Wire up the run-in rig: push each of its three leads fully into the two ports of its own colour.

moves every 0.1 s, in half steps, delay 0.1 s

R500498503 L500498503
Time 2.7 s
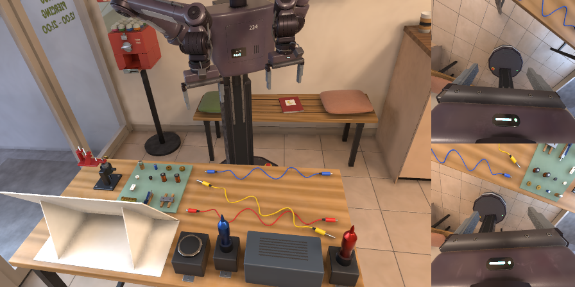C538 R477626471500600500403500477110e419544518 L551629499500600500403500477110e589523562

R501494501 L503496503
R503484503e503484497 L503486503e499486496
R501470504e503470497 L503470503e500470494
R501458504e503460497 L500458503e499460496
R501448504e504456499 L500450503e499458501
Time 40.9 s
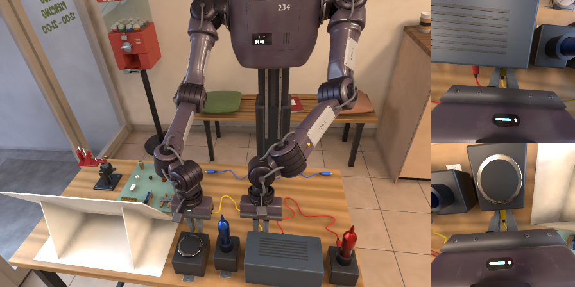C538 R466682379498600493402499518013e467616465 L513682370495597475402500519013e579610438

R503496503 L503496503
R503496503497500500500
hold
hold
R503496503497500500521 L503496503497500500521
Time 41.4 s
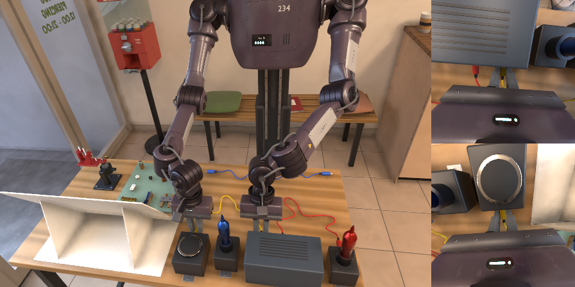C538 R466682379498600492402500518013e467617466 L513682370495597474402500519013e580612439

hold
hold
hold
R503496506
hold
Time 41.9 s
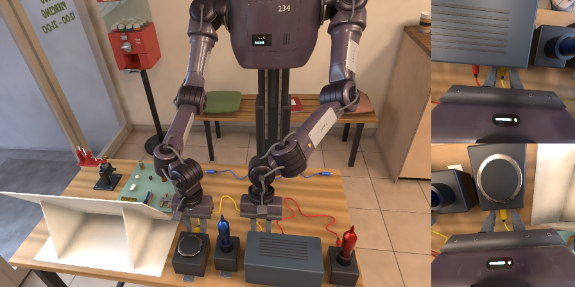C538 R466681379498600491402500518034e467617467 L513682370495596473402500519033e580612439

hold
hold
R501488507 L504488507
R506470517 L510468518
R510454533500504500500 L521454535501494501500
R514448548499514501500 L539448554500486503500e521536533
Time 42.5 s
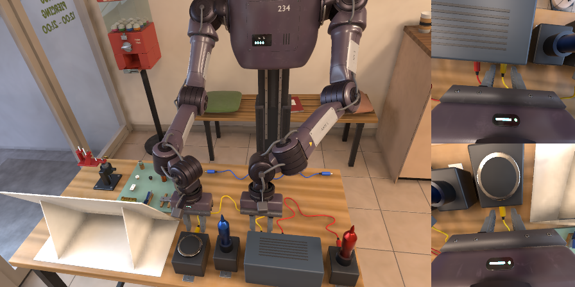C538 R466679380498600491402500518034e468619468 L513679371495596473402500519034e582613440

R511456559499526504500e575538536 L554454562499476501500
R510468566499532504500e572538550 L558466561499468501500
R510476566499534504500e554530551 L555478558499462501500
R507482561499536504500 L552486555499460501500
R504488558499536504500 L552492555499462501500e508538579
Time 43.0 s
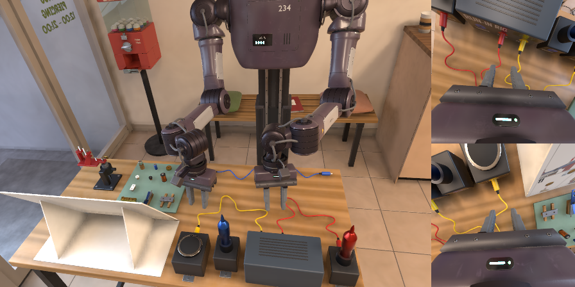C538 R469668396493599489409498541034e487629480 L527668386499596471400498495034e585627457

R505492557499534504500e515520552 L552494552500462503500
R510494555499534504500e503520557 L551496551500462503500
R508496554499536504500e496518558 L549496550497462503500
R506500554497534503500e493514555 L548498548497462503500
R506502554497534503500 L548500548499462501500
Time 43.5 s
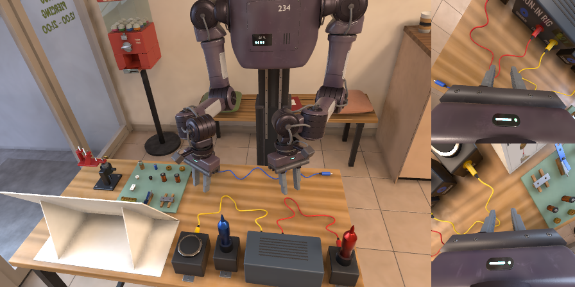C538 R471666411486599491428496569034e492634496 L541666400507595471409494459034e589635477

R507502552497534503500 L547502547499462501500
R507502552499534504500 L547504547497462503500
R507504552499534504500 L548506548497464503500
R506506554496536504500 L548506548499464501500
R505508557496536504500 L548506548499462501500e525498545
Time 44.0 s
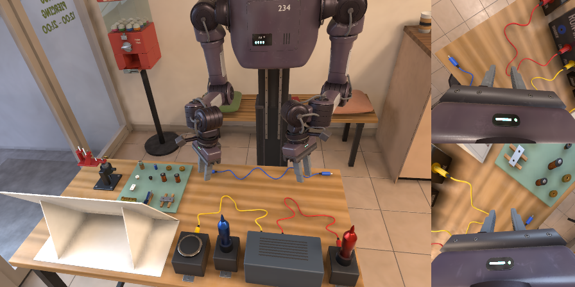C538 R472667425480598494455496589034e490636510 L554667413515595473430491430034e598637491

R505510557499534504500 L549508550497462503500
R505512557499534504500e491496545 L551510551497464503500
R508514557497534503500 L551514551500464503500
R508518559497534503500 L554518554500462503500
R507524561497534503500 L556522557497462503500e572476541
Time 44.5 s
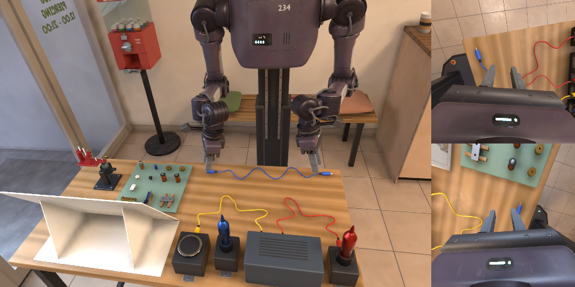C538 R474670441475597499487498599034e486636525 L568670427521595478459488410034e608635504

R506530554497532503500 L549526550497468503500e583470527
R506532540499526504500 L537528537499476501500e569474513
R503526523500516503500 L523524523500484500500e544482504
R500512508500506500500 Le517492500
hold
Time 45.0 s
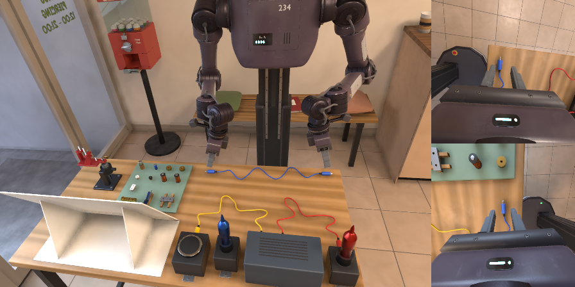C538 R476678453472596504513500599034e478633536 L579677438525595482485486402034e626628510

hold
hold
hold
hold
L500500503
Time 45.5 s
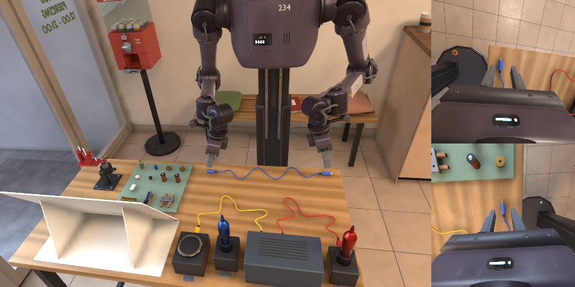C538 R475678453473596504514500599034e478633536 L579677438525595483486486402034e626628510

hold
hold
R501514501 L499514501506500500500
R500530500 L499532501513500499500
R499542501 L499544501517500497500
R499546501499500499500 L499548501518500496500
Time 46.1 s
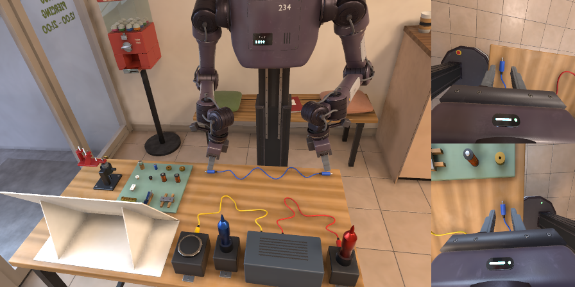C538 R476683453473596504514500599034e476633536 L579682438526596489485493401034e623629510

R499540501 L499542501511500497500
R499528501 L501530501
R503512503 L503514503
R503502503
hold
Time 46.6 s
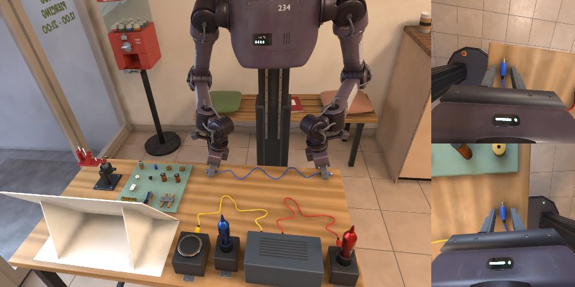C538 R475691453473596504514500599034e469632535 L579691438527596496486500401034e620631508

R500500503500500500466 L499500501500500500466
hold
L501498501
L501498501
hold
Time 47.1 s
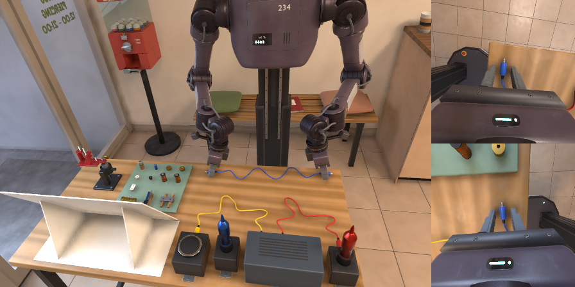C538 R475691453473596504514500599030e469632535 L579691438527596496486500401034e620631508

hold
R500498500
hold
hold
hold
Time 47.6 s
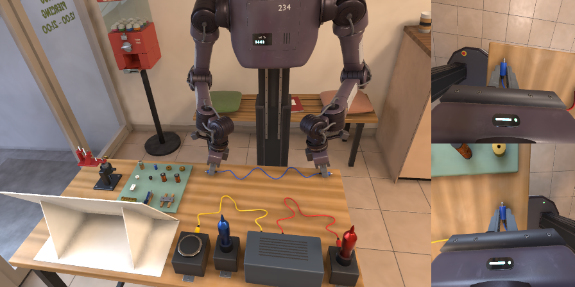C538 R475691453473596504514500599012e469632535 L579691438527596496486500401013e620631508

hold
hold
R501480499500496500500 L499480499500504500500
R503460494500492500500 L496458493500510500500
R507452482500482500500 L489450480500520500500
R510452468500472500500e533512476 L483452469500530500500
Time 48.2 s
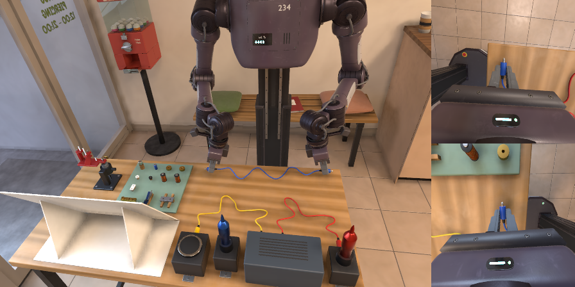C538 R476685452473596503509500600012e472632535 L578685437527596494480500402012e618631509

R511458458500468500500e530514468 L477460460500534500500
R514468455500466500500e521512462 L476470456500534500500
R514476455499466501500e514510460 L476478456500536500500
R514482455499466501500 L475482457500536500500
R514486455500466500500 L476486459499534501500
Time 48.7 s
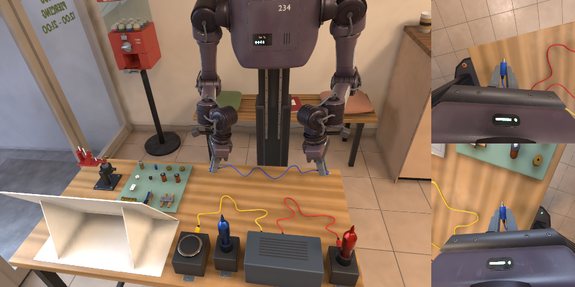C538 R479676439473596494477500597012e479635527 L572676425524596486449500414012e610635503

R514488455500468500500 L475490460499534501500e475506469
R514492455500468500500 L476492459500534500500
R514494455500466500500 L476494459500536500500
R514496458500466500500 L476496459499536501500
R514496458499468499500 L477496460499534501500
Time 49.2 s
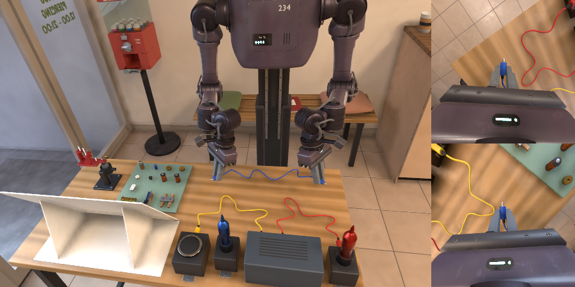C538 R483674426476596486447499585012e480636516 L565674413517596479423500436012e604636494

R516498456499468499500 L477498460500534500500
R513500456500466500500 L475498460500534500500
R511500455500466500500 L475500460500536500500
R513500456500468500500 L476502459499536501500
R514502455500468500500 L476502459499534501500
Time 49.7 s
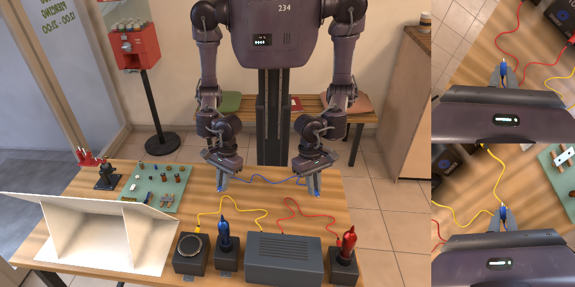C538 R486674413482596479423500564012e479636506 L558674401509596475406500466012e600636484

R514504455499466499500 L476502459500534500500
R514506452499466499500 L476504456500534500500
R513506451500468500500 L475506455499536501500
R513508448500468500500e468476436 L475510452499536501500
R513512445499468499500e461470435 L473512450500534500500e510472425
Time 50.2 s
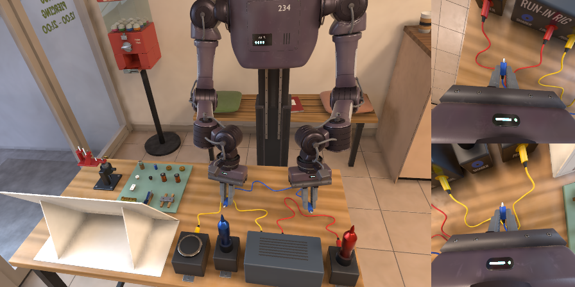C538 R490676399490596475407500536012e475633493 L551676388500596473400500499012e599634472

R511516441500474500500 L473516445500528500500
R509518438500480500500 L473518442500520500500
R503516449 L480518452499512501500
R499514467 L489514466499504501500
R499506487497500500500 L496506484
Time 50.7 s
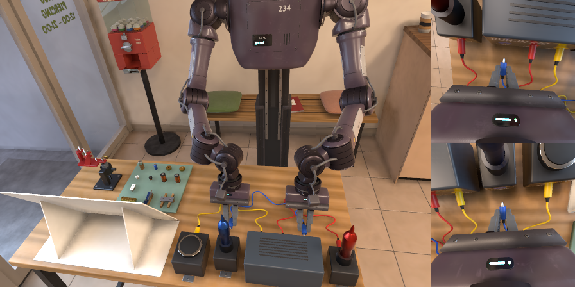C538 R492682383495597474402500519012e467625477 L544681373495596474402500519012e601626454

L499500499
hold
hold
R500500492 L500498494
R500498483 L499496484
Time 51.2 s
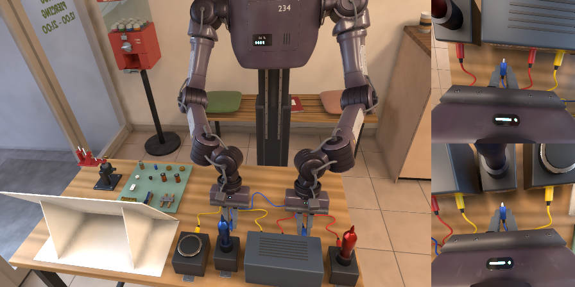C538 R492682382495596473402500519012e466624476 L544682372495596473402500519012e601624452

R500498483 L497496483
R499498484 L499496484
R499496487 L499496487
R499498490 L499498490
R499498493 L499498493
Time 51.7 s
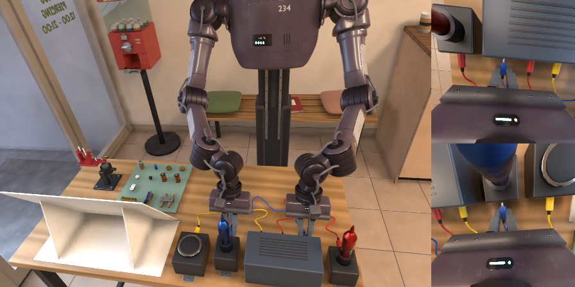C538 R492682377495596473402500519012e467621472 L543682367495596473402500519012e599622448

R499498493 L499496493
R497496492 L497498492
R499496490 L499498490
R499498490
L499496493
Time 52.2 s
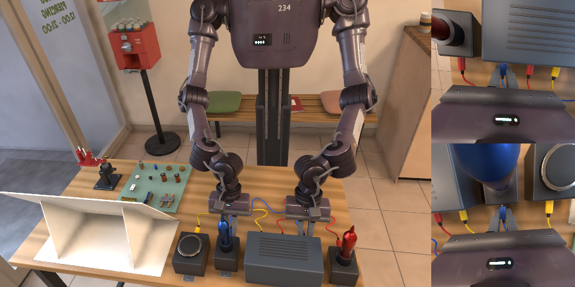C538 R491682376495596474402500519012e468620470 L543682366495596474402500519012e598621447

hold
hold
R499498487 L499498487
R497498480 L497498480
R496498479497500500500 L496498479
R499498482 L496498482496500501500
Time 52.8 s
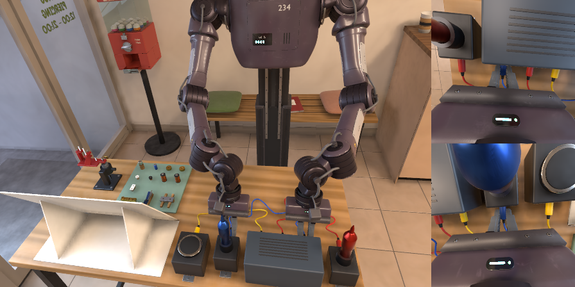C538 R491682374495596474402499518013e468619468 L543682365495596474402500519013e597620445

R497498480 L497498480
hold
hold
R500498489 L497498489
R500498497 L499498496499498501500
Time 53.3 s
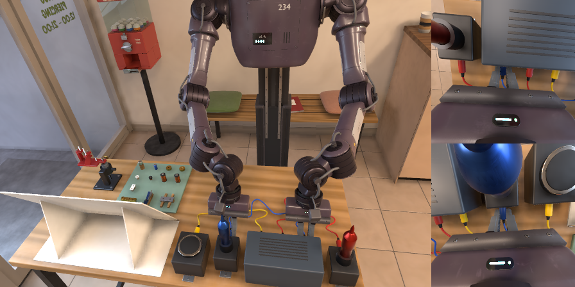C538 R491682374494597474402499518012e468618467 L543682365495596474402500519012e597619445

R501498501 L500498500
R501498504 L501498504
R501498504
hold
R501498504500500500500
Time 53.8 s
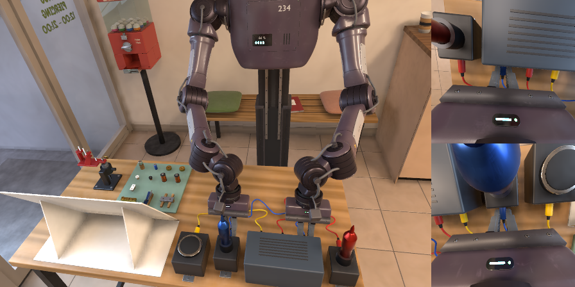C538 R491682374495596473402500519012e467620470 L543682365495596474402500519012e598621446

hold
R501498504500500500521 L501498504500500500521
hold
hold
L501498504
hold
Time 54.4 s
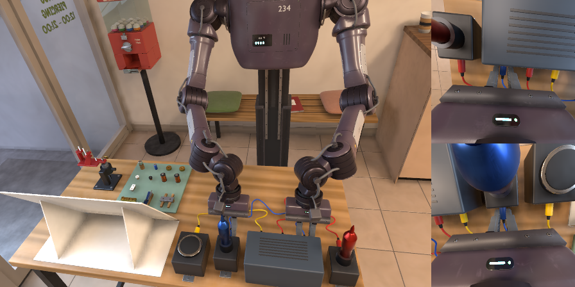C538 R491682374495596473402500519013e467620470 L543682365495596474402500519026e598621447

hold
hold
hold
hold
Le491506508
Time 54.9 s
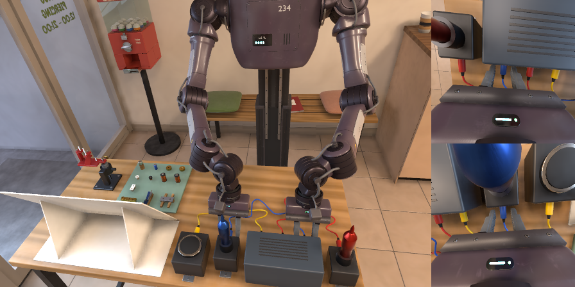C538 R491682375495596473402500519033e467620470 L543682365495596474402500519033e598621447

Le483516523
L499498504e479518527
Le480516525
Le482514524
Le482512521
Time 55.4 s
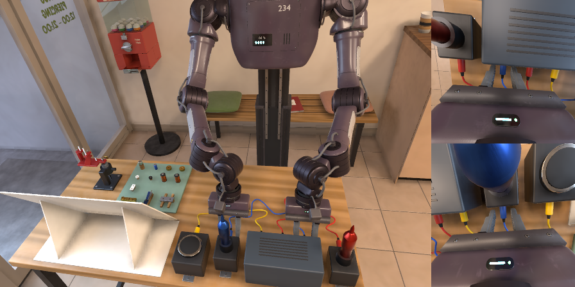C538 R491682375495596473402500519033e467620470 L542682365495596474402499519033e594625453

Le482510518
Le482508516
hold
R501498501e517508506 Le492500503
Re528518517
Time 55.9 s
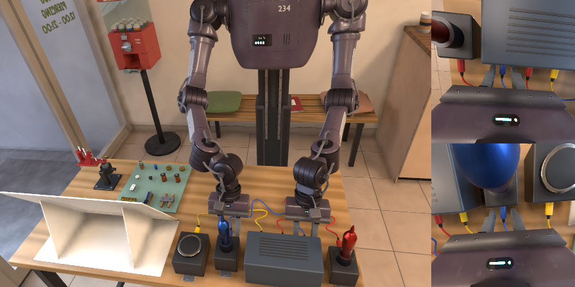C538 R491682375495596473402500519033e467620470 L542682365495596474402500519033e590628458

Re531520520
R501498504e528518517
Re525514514
Re525510511
Re524508510
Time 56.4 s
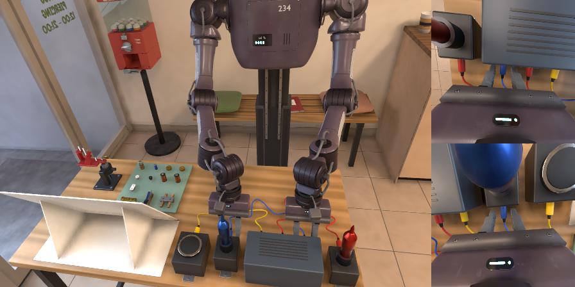C538 R491682375495596474402500519033e475626476 L542682365495596474402500519033e589628459

Re524508507
R500484506 L501484507
R501468513 L504468513
R503448525 L506450525
R507436538 L507436538
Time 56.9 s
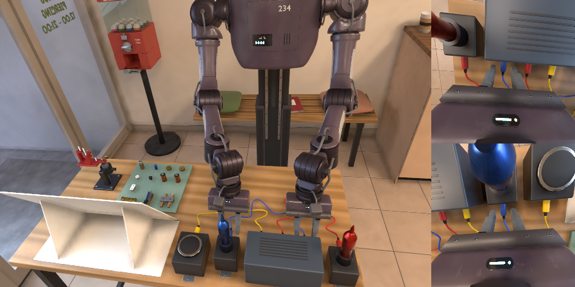C538 R491678376495596473402500519033e480628480 L543677366495596474402500518033e589629460

R510430550 L508432551
R513432558 L510434558
R511438559 L511440559
R510444558 L511446557
R508458548 L508458548
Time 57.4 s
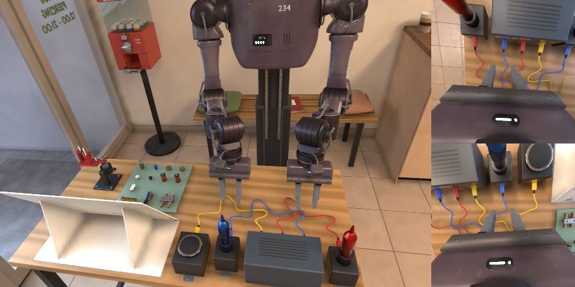C538 R494659391495596473402500519033e484633490 L546659381495596473402500519033e589633471

R507470535 L506472537
R506484520 L503484520
L501494507500500500500
hold
hold
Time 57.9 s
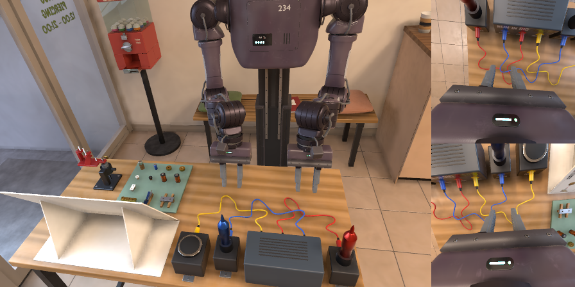C538 R495654397495596473402500519033e486634494 L547654387495596473402500519033e589634476

R500498503
hold
hold
hold
hold
hold
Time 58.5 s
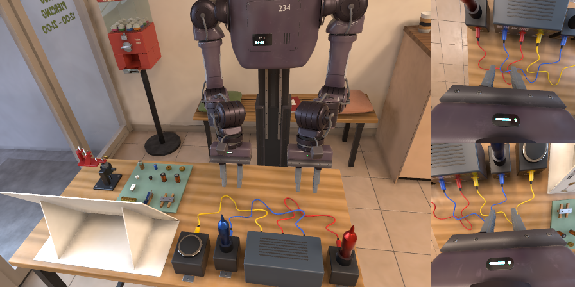C538 R495654397495596473402500519033e486634494 L547654387495596473402500519033e589634476

hold
hold
hold
hold
hold
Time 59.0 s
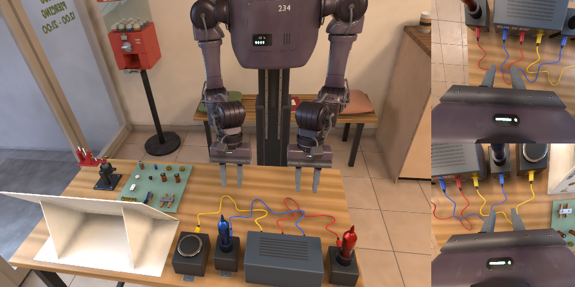C538 R495654397495596473402500519033e486634494 L547654387495596473402500519033e589634476

done
